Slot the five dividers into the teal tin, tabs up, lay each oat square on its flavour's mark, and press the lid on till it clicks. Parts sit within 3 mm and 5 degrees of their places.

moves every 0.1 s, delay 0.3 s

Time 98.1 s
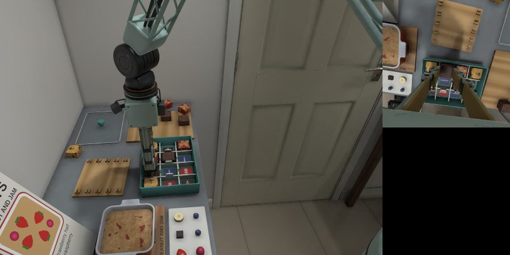C536 R465650408501600499489501599042e524470369

R501509500
R500505500
hold
hold
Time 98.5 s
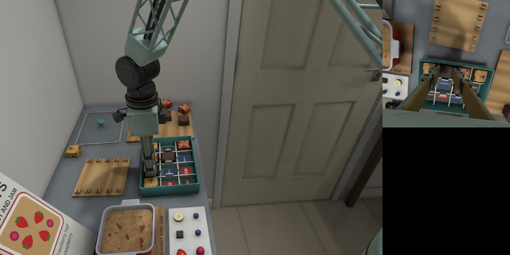C536 R465656409501600499489501599042e520474372

hold
R500500500501500500505
hold
hold
hold
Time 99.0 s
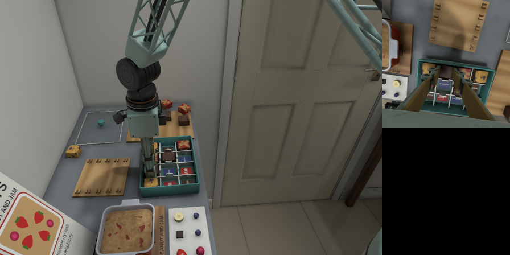C536 R465657408500600500489500599042e520475372

R500496500
R500488500
R496480501
R489474504500501500500
R476478509499502500500
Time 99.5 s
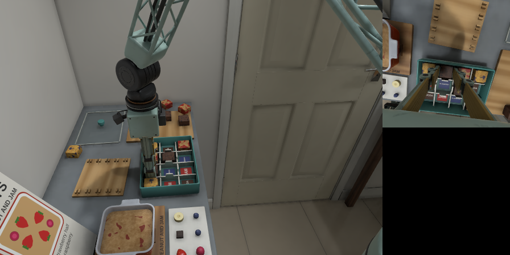C536 R465657409500600500489500599047e520474372

R462486514499502500500
R452497517500502500500
R448502518500502500500
R448503518500502500500
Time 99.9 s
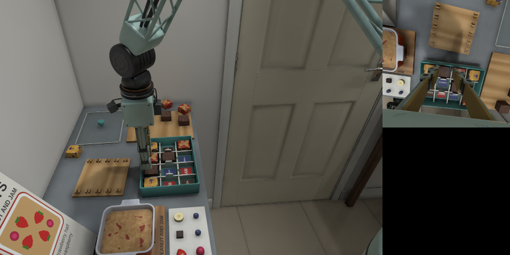C536 R462648410500600501490499600047e522471369

R449503519501503501500
R449504519501503502500
R449503518
R448504519501502502500
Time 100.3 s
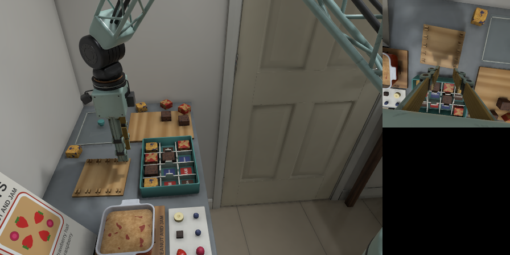C536 R440646418502600499494501600047e513482372

R448504518501503502500
R452504517
R459504515501502503500
R469502512
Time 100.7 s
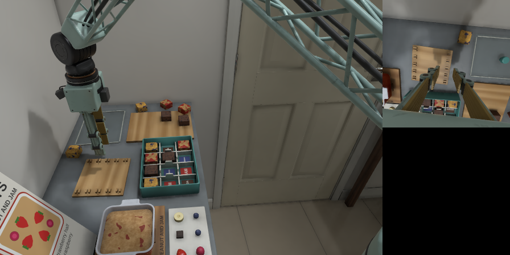C536 R419647425502600499497501600047e502497376

R479502508
R488502504
R495501502
R498501501
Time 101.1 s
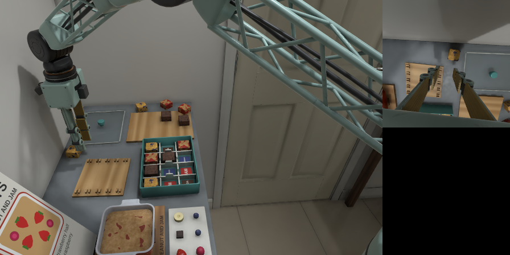C536 R403647431502600499500501600047e493512379

hold
hold
R497505505500501500507
R495511509500502500500
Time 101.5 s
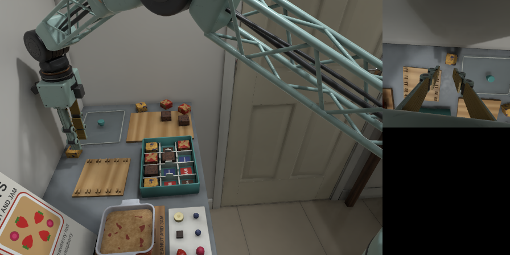C536 R399648433501600499500501600047e492515379

R494520509500503500500
R496523506500503500500
R498521503501502501500
R500515502501501501500
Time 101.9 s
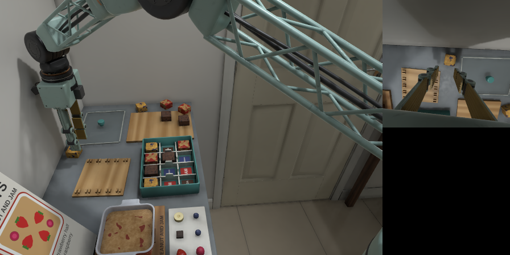C536 R398650434500600500501500600054e491517380

R501506500
hold
hold
hold
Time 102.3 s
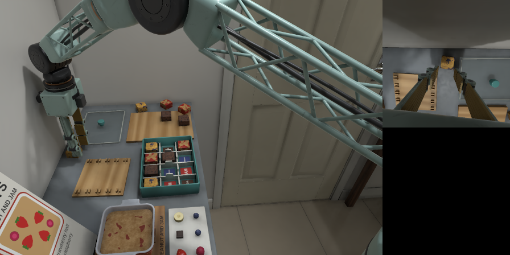C536 R397658436500600500504500600054e489523382

R500500500500500500486
hold
hold
hold
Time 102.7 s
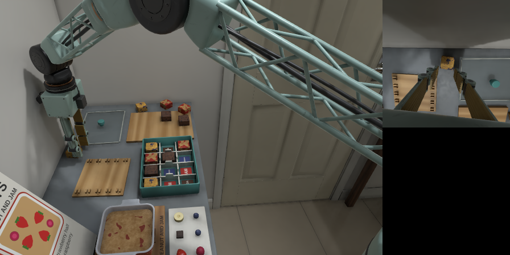C536 R397659436500600500504500600054e489523382

R500499500
R500492500
R500483500
R502470499
